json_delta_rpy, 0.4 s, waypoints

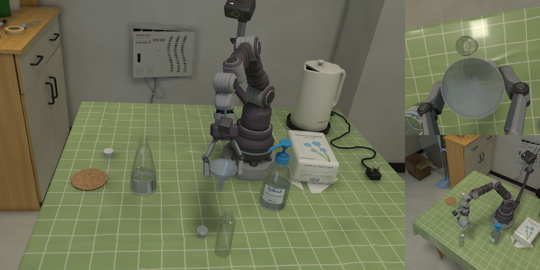R 152 311 205, -3 30 -95, 99 10 0, 60. Camera 310 964 680, -14 -85 -50, -99 11 9

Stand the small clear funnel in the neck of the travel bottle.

{"arm": {"position": {"x": -14.9, "y": 46.4, "z": -14.2}, "rotation": {"roll": 0.5, "pitch": 0.0, "yaw": 8.8}, "grip": 0.62}}
